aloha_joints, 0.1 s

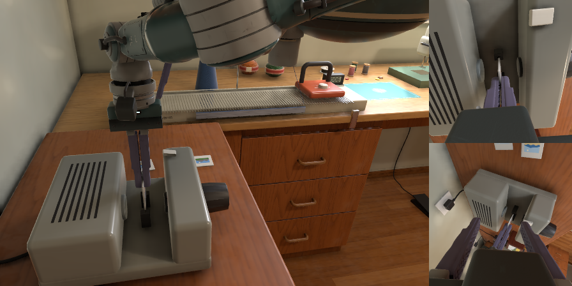R joints 47 74 -68 113 -80 38 -73, 343 -159 1029, 31 64 -71, -93 4 -37, 62. L joints 71 8 -97 72 72 -82 -23, 352 49 936, -1 12 -99, -100 0 1, 2. Torso joints 684. Camera 325 519 1267, -18 -85 -49, -98 19 2
[1.243, 0.141, -1.690, 1.254, 1.265, -1.431, -0.393, 0.02, 0.823, 1.284, -1.192, 1.977, -1.390, 0.661, -1.268, 0.77, 0.684]

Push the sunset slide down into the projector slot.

[1.239, 0.139, -1.692, 1.248, 1.262, -1.427, -0.395, 0.01, 0.823, 1.284, -1.192, 1.977, -1.390, 0.661, -1.268, 0.77, 0.684]
